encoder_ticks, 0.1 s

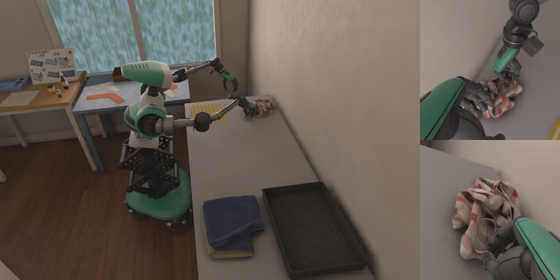R joints 96 4 -77 45 75 -53 0, 721 64 36, 4 3 -100, 76 65 5, 0, tips 16 45 121, 21 59 125, 4 60 125, -13 56 122, -28 57 109. L joints 91 53 -53 95 82 -75 2, 616 205 182, 7 -4 -100, -81 57 -8, 45, tips 15 -17 124, 21 -76 125, 4 -77 125, -13 -77 122, -28 -79 109. Torso joints 148. Base. Camera 312 -1594 1173, 6 78 -62, 99 -12 -6
3145,2091,1169,2564,2904,1450,2049,0,16,45,121,21,59,125,4,60,125,-13,56,122,-28,57,109,3083,2655,1448,3131,2976,1192,2072,45,15,-17,124,21,-76,125,4,-77,125,-13,-77,122,-28,-79,109,148,0,0,2048

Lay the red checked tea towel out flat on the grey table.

3172,2124,1186,2618,2903,1412,2070,0,19,63,112,20,46,119,4,52,122,-13,55,122,-28,57,109,3083,2655,1447,3130,2975,1193,2071,44,15,-17,124,21,-77,125,4,-77,125,-13,-77,121,-28,-79,109,148,0,0,2048
